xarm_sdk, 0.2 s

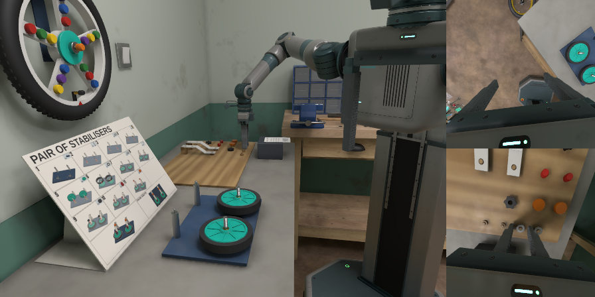R 188 -622 28, 0 0 -100, -70 -72 0, 38. L 562 299 304, 0 0 -100, 26 -97 0, 128. Base. Camera 978 519 442, -48 -83 -29, -86 51 -4
right.set_servo_cartesian([188.4, -621.6, 28.5, -180.0, 0.0, -44.0])
right.set_gripper_position(254)
left.set_servo_cartesian([562.4, 299.0, 304.3, -179.8, -0.1, 14.9])
left.set_gripper_position(850)
base.move(0.0, 0.0, 0.0)

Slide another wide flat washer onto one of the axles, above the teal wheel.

right.set_servo_cartesian([188.3, -622.4, 28.3, -180.0, 0.0, -44.0])
left.set_servo_cartesian([562.5, 299.0, 304.2, -179.8, -0.1, 14.9])
